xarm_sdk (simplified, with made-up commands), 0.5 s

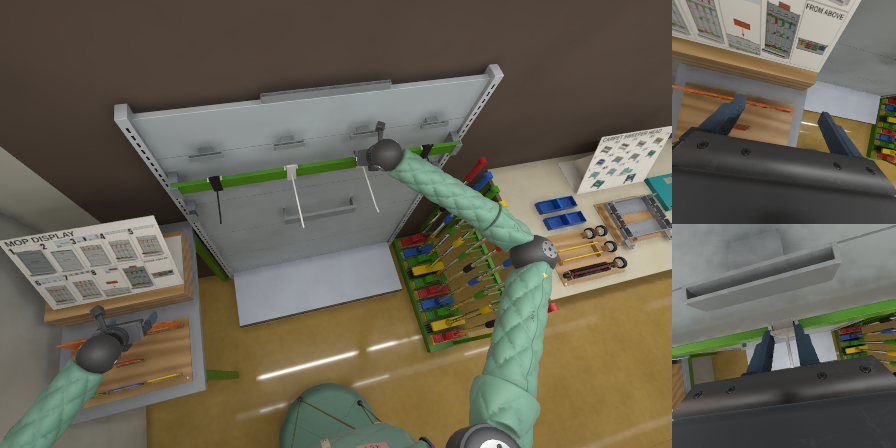R 928 -294 442, 57 -2 -82, -5 -100 0, 29. L 622 504 291, 51 -2 -86, -5 -100 0, 102. Base. Camera 339 67 1355, 37 -20 -91, -28 -95 9
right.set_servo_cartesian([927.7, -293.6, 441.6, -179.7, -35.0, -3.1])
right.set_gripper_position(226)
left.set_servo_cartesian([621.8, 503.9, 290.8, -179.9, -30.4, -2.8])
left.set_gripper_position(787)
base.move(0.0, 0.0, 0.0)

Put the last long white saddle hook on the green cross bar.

right.set_servo_cartesian([927.5, -293.5, 434.9, -179.7, -35.0, -3.0])
right.set_gripper_position(0)
left.set_servo_cartesian([622.1, 503.9, 290.4, -179.9, -30.5, -2.7])
left.set_gripper_position(792)
base.move(0.1, 0.0, 0.0)
